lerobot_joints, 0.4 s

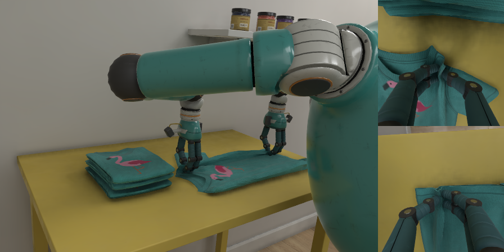R joints 93 62 -86 108 82 -71 -113, 465 -185 778, 1 0 -100, -100 -1 -1, 2, tips 0 -10 146, 12 9 147, -12 9 146. L joints 80 60 -69 107 -103 81 65, 467 185 778, 1 -1 -100, 100 0 1, 2, tips 0 9 146, 12 -10 146, -12 -10 146. Torso joints 426. Base. Camera -267 702 1138, 79 -56 -25, -56 -83 7
{"right_j1.pos": 92.8, "right_j2.pos": 62.5, "right_j3.pos": -85.7, "right_j4.pos": 107.6, "right_j5.pos": 82.1, "right_j6.pos": -71.1, "right_j7.pos": -113.4, "right_grip.pos": 2, "right_thumb_x.pos": 0.0, "right_thumb_y.pos": -9.8, "right_thumb_z.pos": 145.6, "right_index_x.pos": 11.5, "right_index_y.pos": 9.2, "right_index_z.pos": 146.5, "right_middle_x.pos": -11.5, "right_middle_y.pos": 9.3, "right_middle_z.pos": 146.4, "left_j1.pos": 80.5, "left_j2.pos": 60.4, "left_j3.pos": -68.9, "left_j4.pos": 107.0, "left_j5.pos": -103.3, "left_j6.pos": 81.0, "left_j7.pos": 64.6, "left_grip.pos": 1, "left_thumb_x.pos": 0.0, "left_thumb_y.pos": 8.8, "left_thumb_z.pos": 145.8, "left_index_x.pos": 11.5, "left_index_y.pos": -10.2, "left_index_z.pos": 146.3, "left_middle_x.pos": -11.5, "left_middle_y.pos": -10.0, "left_middle_z.pos": 146.5, "t1.pos": 426.1, "forward.pos": 0.0, "left.pos": 0.0, "turn_left.pos": 0.0}

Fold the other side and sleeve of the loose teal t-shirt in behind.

{"right_j1.pos": 92.6, "right_j2.pos": 62.2, "right_j3.pos": -85.9, "right_j4.pos": 107.3, "right_j5.pos": 82.2, "right_j6.pos": -71.1, "right_j7.pos": -113.5, "right_grip.pos": 0, "right_thumb_x.pos": 0.0, "right_thumb_y.pos": -11.2, "right_thumb_z.pos": 145.3, "right_index_x.pos": 11.5, "right_index_y.pos": 2.4, "right_index_z.pos": 146.6, "right_middle_x.pos": -11.5, "right_middle_y.pos": 2.5, "right_middle_z.pos": 146.5, "left_j1.pos": 80.3, "left_j2.pos": 60.3, "left_j3.pos": -69.0, "left_j4.pos": 106.8, "left_j5.pos": -103.3, "left_j6.pos": 81.0, "left_j7.pos": 64.5, "left_grip.pos": 0, "left_thumb_x.pos": 0.0, "left_thumb_y.pos": 8.8, "left_thumb_z.pos": 144.8, "left_index_x.pos": 11.5, "left_index_y.pos": -4.8, "left_index_z.pos": 146.6, "left_middle_x.pos": -11.5, "left_middle_y.pos": -3.1, "left_middle_z.pos": 147.0, "t1.pos": 425.6, "forward.pos": -0.3, "left.pos": 0.0, "turn_left.pos": 0.0}
